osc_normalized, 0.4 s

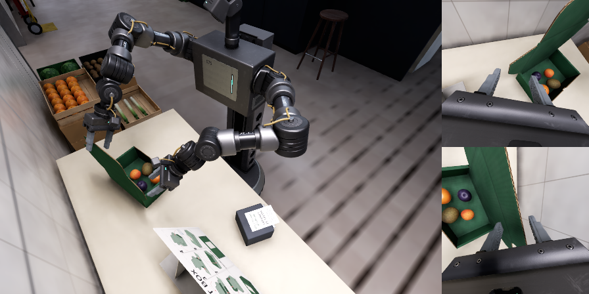R 726 -64 296, 57 4 -82, 82 5 57, 56. L 681 165 222, 56 -49 -67, -66 -76 0, 61. Base. Camera 849 628 921, -50 -43 -75, -66 75 1

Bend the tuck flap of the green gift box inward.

[-0.219, -0.023, -0.037, 0.000, 0.001, -0.014, 0.78, 0.000, 0.000, 0.000, 0.000, 0.000, 0.000, -0.11, 0.000, 0.000, 0.000]
